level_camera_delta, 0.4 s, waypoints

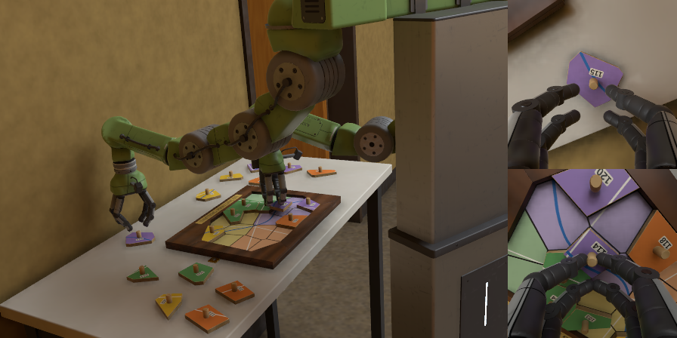R -1 607 1483, 0 100 1, 24 1 -97, 7, tips 18 -12 146, 18 12 147, -18 6 146, -18 -5 146. L -384 609 1417, 0 100 0, -86 0 -51, 29, tips 18 22 146, 18 -23 147, -18 -23 146, -18 23 146. Base. Camera 657, -3 32 95, 100 10 0

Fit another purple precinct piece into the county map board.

R500506499500499500493t500508497i500489496m500492496r500509496 L499521500500500500485t500493500i500509500m500507500r500491500 B500500500
